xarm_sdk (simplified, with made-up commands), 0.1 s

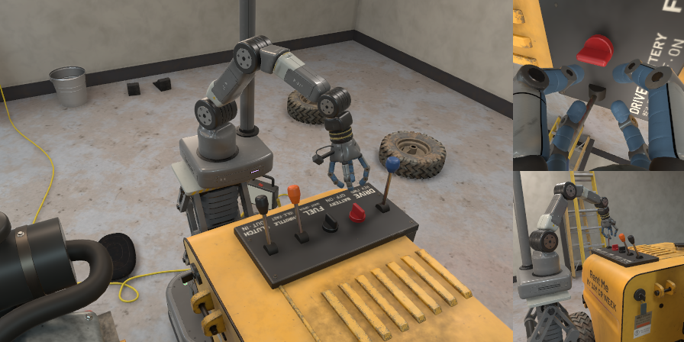R 481 215 1153, 32 15 -93, -75 64 -16, 40, tips 0 -26 123, 26 0 123, 0 27 123, -27 0 123. Camera 1237 -438 1870, -73 36 -58, 43 90 1
arm.set_servo_cartesian([481.2, 214.8, 1153.4, -170.6, 18.9, -127.3])
arm.set_gripper_position(269)
arm.move_thumb(0.0, -26.4, 122.6)
arm.move_index(26.1, 0.0, 122.6)
arm.move_middle(0.0, 26.9, 123.5)
arm.move_ring(-26.6, 0.0, 123.3)

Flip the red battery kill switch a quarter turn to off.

arm.set_servo_cartesian([466.5, 210.4, 1182.6, -170.1, 19.3, -127.1])
arm.set_gripper_position(273)
arm.move_thumb(0.0, -26.5, 122.5)
arm.move_index(25.8, 0.0, 122.4)
arm.move_middle(0.0, 26.7, 123.5)
arm.move_ring(-27.2, 0.0, 122.5)
